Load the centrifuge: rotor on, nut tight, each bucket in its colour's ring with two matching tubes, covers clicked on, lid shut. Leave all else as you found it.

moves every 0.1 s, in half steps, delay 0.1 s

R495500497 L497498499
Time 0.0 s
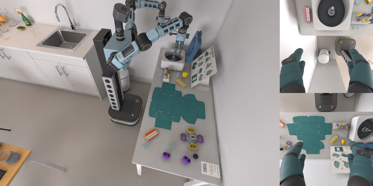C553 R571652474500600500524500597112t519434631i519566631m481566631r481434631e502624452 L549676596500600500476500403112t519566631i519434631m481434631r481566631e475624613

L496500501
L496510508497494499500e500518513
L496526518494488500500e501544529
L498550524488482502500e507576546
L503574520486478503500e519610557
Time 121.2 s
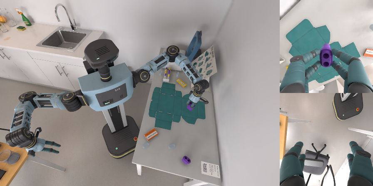C553 R364702302500600500599500515112t519434631i519566631m481566631r481434631e329669367 L597717395500600500428500431024t519520630i519479631m481480631r481520631e555647458

B455553570
B454553571
B455552571
B457551569
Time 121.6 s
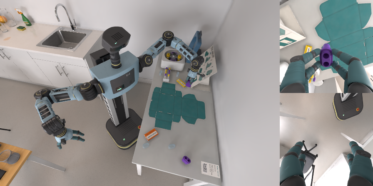C553 R397702316500600500593500536112t519434631i519566631m481566631r481434631e349669372 L606717456500600500444500417024t519520630i519479631m481480631r481520631e551647509

L495496497 B459549566
B461546561
B465542555
B470537549
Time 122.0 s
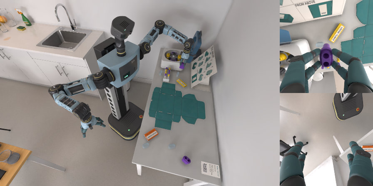C553 R425702336500600500585500553112t519434631i519566631m481566631r481434631e367669381 L602717515500600500461500408024t519520630i519479631m481480631r481520631e538647555

B475531541
B480525533
B486518524
B491511515
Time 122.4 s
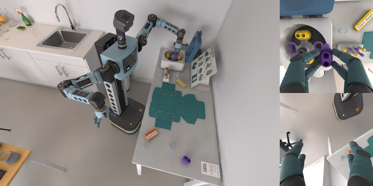C553 R440702352500600499577500564112t519434631i519566631m481566631r481434631e377669389 L592717552500600500473500404024t519520630i519479631m481480631r481520631e524647583

hold
hold
hold
Lt499485495i500528487
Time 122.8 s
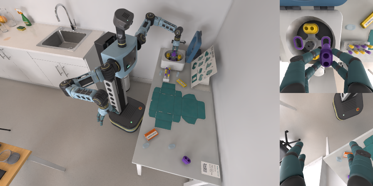C553 R443702355500600500575500566112t519434631i519566631m481566631r481434631e379669390 L590716559501600500476500403024t519520630i519479631m481480631r481520631e521647589

hold
hold
hold
hold
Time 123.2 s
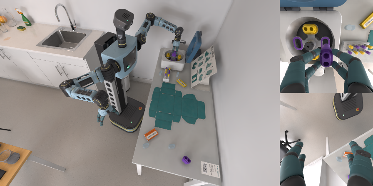C553 R443702355500600500575500566112t519434631i519566631m481566631r481434631e379669390 L590717559500600500476500403024t519520630i519479630m481480631r481520631e521647589

L500502500
L505522503
L512544504501502502500
L510560505
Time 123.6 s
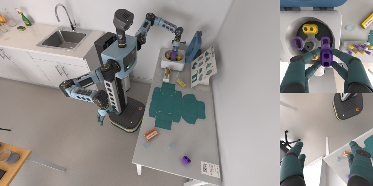C553 R443702354500600500575500566112t519434631i519566631m481566631r481434631e379669390 L590717559500600500476500403024t518520630i519479630m481480631r481520631e521647589

L507564502
L502556499502500499500
L500544500
L498538501
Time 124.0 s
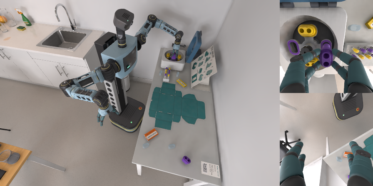C553 R443702355500600500575500566112t519434631i519566631m481566631r481434631e379669390 L592728559499600501475500403024t518520630i519479630m481480631r481520631e525651588

L498538501
L498546501
L498554501
L498550501
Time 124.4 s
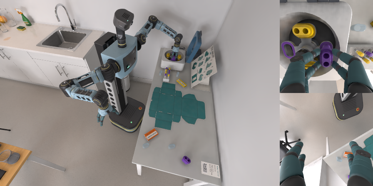C553 R443702355500600500575500566112t519434631i519566631m481566631r481434631e379669390 L592735559500600501475501403024t518520630i519479630m481480631r481520631e527653588

L497540499
L498524501
hold
hold
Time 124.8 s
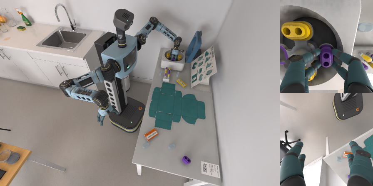C553 R443702355500600500575500566112t519434631i519566631m481566631r481434631e379669390 L592742559499600501475501403024t518520630i519479630m481480631r481520631e528656587

hold
Lt500492498i500514495m500514495r500486495
Lt500500499i500501500m500499500r500499500
Lt500502500i500498500m500498500r500502500
Lt500504500i500496500m500496500r500504500
Lt500504500i500496500m500496500r500504500
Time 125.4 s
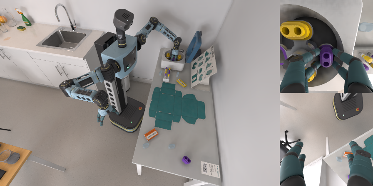C553 R443702355500600500575500566112t519434631i519566631m481566631r481434631e379669390 L592742559500600501475501403028t519522630i519478631m481478631r481522631e528656587

hold
Li500497500m500497500
hold
L500488500i500498500m500498500
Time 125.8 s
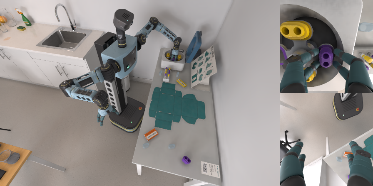C553 R443702355500600500575500566112t519434631i519566631m481566631r481434631e379669390 L592742559500600501475501403035t519526630i519474631m481475631r481525631e528656587

L500468500
L499446496r500501500
L497430492t500501500r500502500
L499438471500496500500
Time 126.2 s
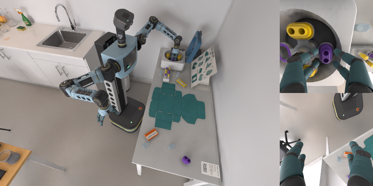C553 R443702355500600500575500566112t519434631i519566631m481566631r481434631e379669390 L592737559500600501475501403036t519526630i519473631m481473631r481526631e527654587

L499460441500490500500
L501490409498486501500
L502512387498482501500t500501500
L503528377498480501500t500501500
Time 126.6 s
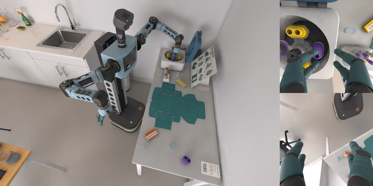C553 R443702355500600500575500566112t519434631i519566631m481566631r481434631e379669390 L592731549500600501481501402037t519527630i519473631m481473631r481527631e528655587

L501540373500480500500t500501500
L501550377499480498500t500500501
L499558386499482498500
L500556405497484499500
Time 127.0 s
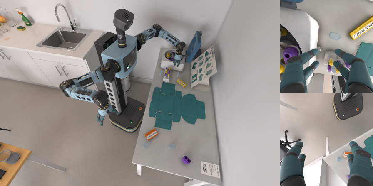C553 R443702355500600500575500566112t519434631i519566631m481566631r481434631e379669390 L593738528499600501492501400038t519528631i519473631m481473631r481527631e537671581

L498546427497488499500
L499532452499492498500
L498516475
L499506490499498498500
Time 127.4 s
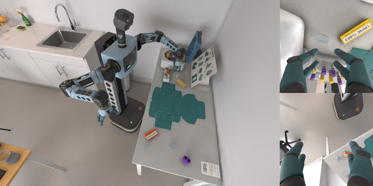C553 R443702354500600500575500566112t519434631i519566631m481566631r481434631e379669390 L593745516500600501499501400038t519527631i519473631m481473631r481527631e543682574

hold
hold
hold
B501498498
B506494491
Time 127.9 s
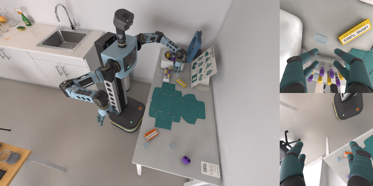C553 R443702354500600500575500566112t519434631i519566631m481566631r481434631e379669390 L593746515500600500500500400038t519527631i519473631m481473631r481527631e543683573

B512487481
B518480471
B523472463
B528466454
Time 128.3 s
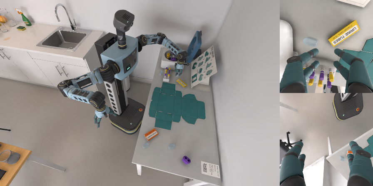C553 R438702350500600499579500562112t519434631i519566631m481566631r481434631e376669388 L596746502500600500494500400038t519527631i519473631m481473631r481527631e549683562

B533461446
L497498499 B536456440
B539452435
B541449431
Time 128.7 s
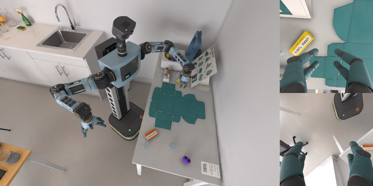C553 R420702331500600500587500549112t519434631i519566631m481566631r481434631e365669380 L600746458500600500479500402038t519527631i519473631m481473631r481527631e564683524

B543447428
B543446427
B543446426
B542447428
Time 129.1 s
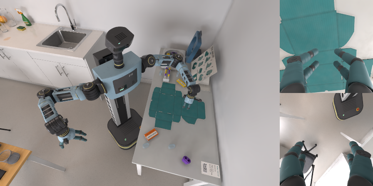C553 R392702312500600500596500529112t519434631i519566631m481566631r481434631e348669372 L595746397500600500458500409038t519527631i519473631m481473631r481527631e573683470

B541449431
B538452435
B535456440
B532462447
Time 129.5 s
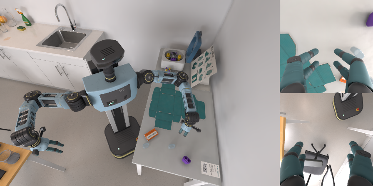C553 R361702300500600500600500508112t519434631i519566631m481566631r481434631e331669368 L577746341500600500440500420038t519527631i519473631m481473631r481527631e572683417

B528468455
B523474463
B517480472
B511487482
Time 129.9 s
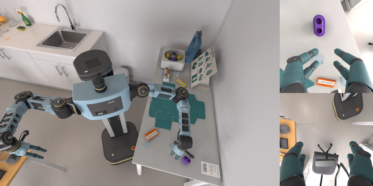C553 R339703296500600500600500494112t519434631i519566631m481566631r481434631e319669367 L559746306501600500430501429038t519527631i519473631m481473631r481527631e564683382

B505494492
hold
hold
hold
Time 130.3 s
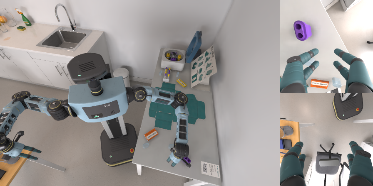C553 R334702296500600500600500491112t519434631i519566631m481566631r481434631e316669367 L554746298501600500427500431038t519527631i519473631m481473631r481527631e562683374

hold
hold
hold
hold
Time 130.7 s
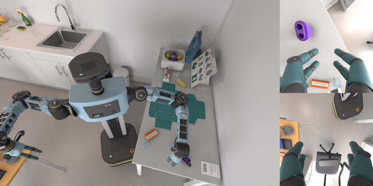C553 R334702296500600500600500491112t519434631i519566631m481566631r481434631e316669367 L554746298500600500427500431038t519527631i519473631m481473631r481527631e562683374

hold
L518500504
L539498504500498500500
L570498506
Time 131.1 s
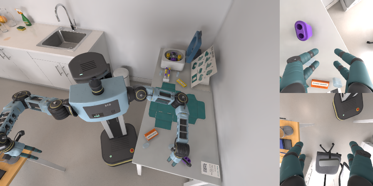C553 R334702296500600500600500491112t519434631i519566631m481566631r481434631e316669367 L555746298500600500427500431038t519527631i519473631m481473631r481527631e562683374

L589498508500496500500
L600498508
L598498509500496500500
L580498507
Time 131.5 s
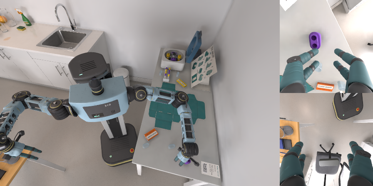C553 R334702296500600500600500491112t519434631i519566631m481566631r481434631e316669367 L568746299500600500428500430038t519527631i519473631m481473631r481527631e562682375

L559500505
L533500504
L516500503
hold
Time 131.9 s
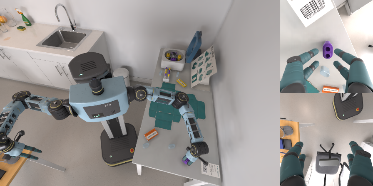C553 R334702296500600500600500491112t519434631i519566631m481566631r481434631e316669367 L579746300499600501429500429038t519527631i519473631m481473631r481527631e562682374

hold
hold
L493510498t500503500i500497500m500497500r500503500
L487522494497498499500
L487532494
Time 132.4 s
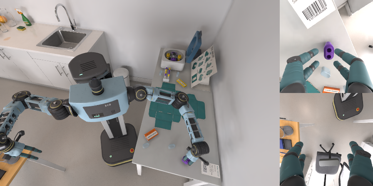C553 R334702296500600500600500491112t519434631i519566631m481566631r481434631e316669367 L580746300500600500429500429039t519528631i519472631m481473631r481528631e562682373

L490536497
L496536499
L498532501
L499520503
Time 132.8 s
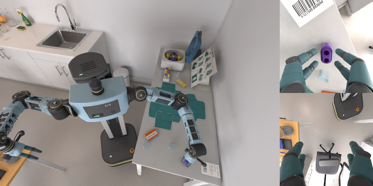C553 R334702296500600500600500491112t519434631i519566631m481566631r481434631e316669367 L578752299500600500430500429043t519530631i519470630m481470631r481530631e561684373

hold
L499502503
hold
hold
Lt500488500i500511501m500511501r500488500
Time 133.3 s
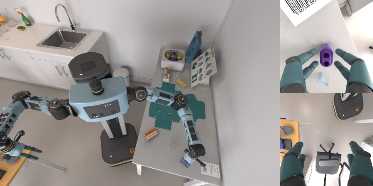C553 R334702296500600500600500491112t519434631i519566631m481566631r481434631e316669367 L578755299500600499430500429043t519530631i519470630m481470631r481530631e561685372

hold
Lt500489500i500511500m500511500r500489500
Lt500495498i500507498m500507498r500493498
Lt500489495i500518493m500517493r500484494
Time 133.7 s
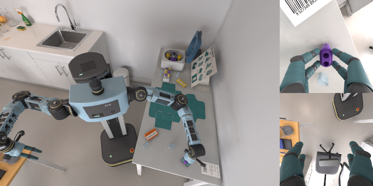C553 R334702296500600500600500491112t519434631i519566631m481566631r481434631e316669367 L578755299500600499430500429027t519521632i519477632m481478632r481521632e561685372

Lt500482492i500528487m500527487r500474488
L498488501500502500500t500482492i500529487m500528487r500473487
L494468502
L475446502500510500500t500485494i500524489m500523490r500477490
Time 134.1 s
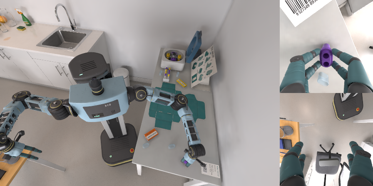C553 R334702296500600500600500491112t519434631i519566631m481566631r481434631e316669367 L578754299500600499429500429024t519519630i519479631m481480631r481520631e561685372

L449432505500520500500t499489496i500520492m500518493r500482493
L423422505500532500500t499488496i500521491m500520492r500481492
L407418506500538500500t499486495i500524490m500523491r500478491
L398416505500542500500t500483494i500527489m500526489r500475489
